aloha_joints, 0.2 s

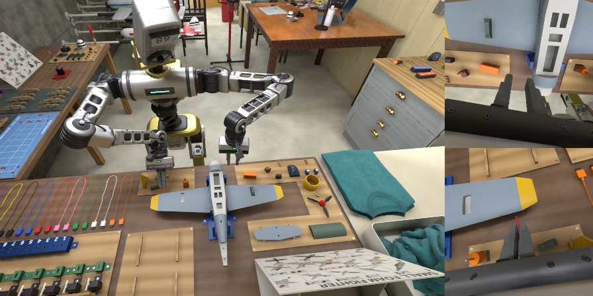R joints 95 6 -128 127 38 -85 136, 358 -34 66, 64 -1 -77, -2 -100 0, 5. L joints 104 69 -104 123 94 -87 44, 359 271 178, 0 0 -100, -18 -98 0, 24. Torso joints 475. Base. Camera 913 159 851, -68 8 -72, 12 99 0
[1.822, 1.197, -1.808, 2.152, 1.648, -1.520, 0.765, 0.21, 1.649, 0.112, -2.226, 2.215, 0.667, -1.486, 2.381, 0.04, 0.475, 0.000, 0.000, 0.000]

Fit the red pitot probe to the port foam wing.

[1.822, 1.198, -1.808, 2.152, 1.648, -1.520, 0.764, 0.21, 1.628, 0.061, -2.193, 2.166, 0.689, -1.505, 2.373, 0.04, 0.475, 0.000, 0.000, 0.000]
